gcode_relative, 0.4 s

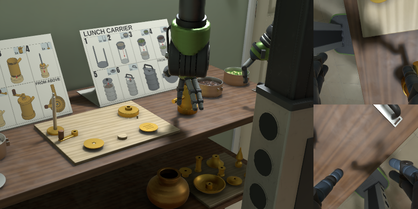R 474 -341 105, -1 0 -100, -56 -83 0, 79, tips 0 -49 146, 12 48 147, -12 48 146. L 412 8 89, -28 2 -96, 96 -7 -28, 126, tips 0 75 146, 12 -74 147, -12 -74 147. Base. Camera -805 759 700, 81 -42 -40, -45 -89 4

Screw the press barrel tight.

T1 G91 G1 X0.0 Y0.0 Z0.0 A0.0 B0.0 C0.0 S79.6
T2 G91 G1 X18.0 Y-9.9 Z41.4 A0.4 B-2.0 C5.0 S97.4
T2 M100 (thumb) 0.0 -19.4 0.2
T2 M100 (index) 0.0 19.6 -0.4
T2 M100 (middle) 0.0 18.2 0.0
